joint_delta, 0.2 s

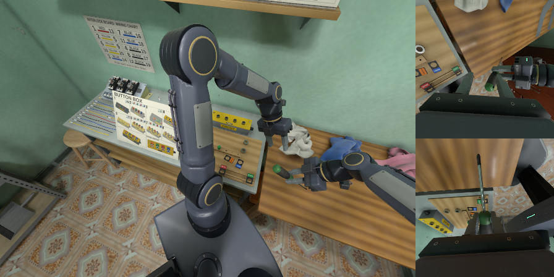R joints -11 53 22 89 -6 57 83, 407 83 963, -34 39 -85, -75 -66 0, 26. L joints 17 11 7 112 14 52 -5, 414 198 1044, 13 -52 -85, 21 -82 53, 52. Torso joints 554. Base. Head 60 55. Camera 9 63 1557, 29 49 -82, 86 -50 0

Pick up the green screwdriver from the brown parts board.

R597420511614585395526474 L479517539500555513467500 B500500500
